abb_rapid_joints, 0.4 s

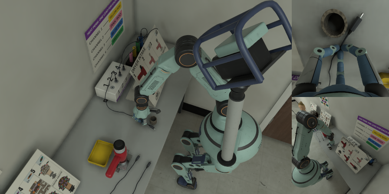R joints -18 23 120 -7 27 -52, 366 132 15, 0 0 -100, 24 97 0, 6, tips 0 -11 146, 9 6 146, -10 6 147. Torso joints 200. Base. Camera 53 814 1276, 23 -54 -81, -92 -39 0
MoveAbsJ [-18.4,23.1,120.4,-7.0,26.7,-51.5], vmax, fine, tool0;
g_MoveTo 6.5;
Set_thumb [0.0,-11.0,146.5];
Set_index [9.5,5.7,146.5];
Set_middle [-10.0,6.1,146.5];
Set_torso [200.5];
Set_base [0.0,0.0,0.0];

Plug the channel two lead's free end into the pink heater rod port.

MoveAbsJ [-18.3,23.6,120.3,-6.8,26.4,-51.6], vmax, fine, tool0;
g_MoveTo 0.0;
Set_thumb [0.0,-5.1,146.8];
Set_index [3.5,1.9,146.7];
Set_middle [-5.0,2.8,146.8];
Set_base [0.1,0.1,0.0];
